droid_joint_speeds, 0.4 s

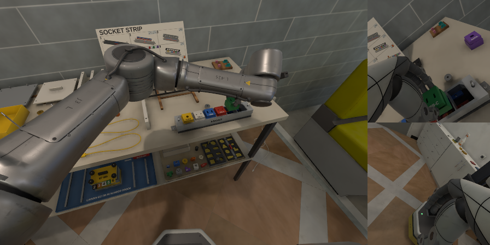R joints 25 126 -56 117 132 -87 -156, 217 -614 957, 0 1 -100, -87 50 1, 52, tips 13 17 134, 25 85 135, 6 85 135, -11 43 71. L joints 94 4 -82 82 56 -94 111, 620 -223 950, 0 0 -100, -97 -24 0, 34, tips 14 -24 134, 26 -75 135, 6 -75 135, -11 -46 60. Torso joints 671. Base. Camera 133 -6 1367, 66 -2 -75, -3 -100 0

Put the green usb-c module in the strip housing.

[0.00, 0.00, 0.00, 0.00, 0.00, 0.00, 0.00, 0.50, 0.000, 0.000, 0.000, 0.000, 0.000, 0.000, 0.000, 0.000, 0.000, 0.000, 0.000, 0.000, -0.03, -0.01, -0.02, -0.01, -0.02, 0.01, 0.01, 0.81, 0.000, 0.000, 0.000, 0.000, 0.000, 0.000, 0.000, 0.000, 0.000, 0.000, 0.000, 0.000, 0.000, 0.000, 0.000, 0.000]
